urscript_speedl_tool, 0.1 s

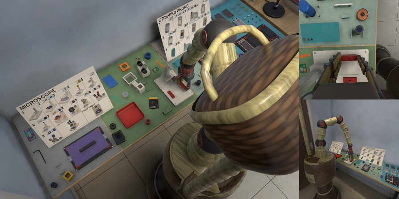R 246 1235 746, 8 99 10, 60 3 -80, 55. Base. Camera 2092, 3 89 46, 100 -3 0

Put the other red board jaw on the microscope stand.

speedl(in_tool([0.000, 0.000, 0.000, 0.00, 0.00, 0.00]), a=5)
rq_move(167)
set_base([0.000, 0.000, 0.00])
